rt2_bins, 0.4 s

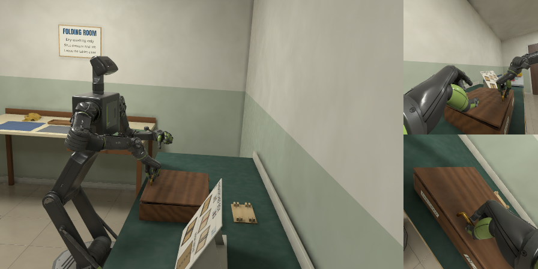R 404 -220 123, -1 0 -100, 86 50 0, 0, tips 16 42 123, 17 52 124, 7 45 63, -10 43 56, -22 42 51. L 383 81 229, 12 -89 -44, -62 27 -73, 21, tips 15 -22 124, 15 -72 125, 6 -44 75, -10 -40 66, -21 -39 59. Base. Camera 826 -1886 777, -10 97 -23, 99 12 6

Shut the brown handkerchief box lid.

0 128 129 123 128 125 128 253 128 128 128 128 128 128 128 128 128 128 128 128 128 128 128 128 128 128 128 128 128 199 128 128 128 128 128 128 128 128 128 128 128 128 128 128 128 128 128 128
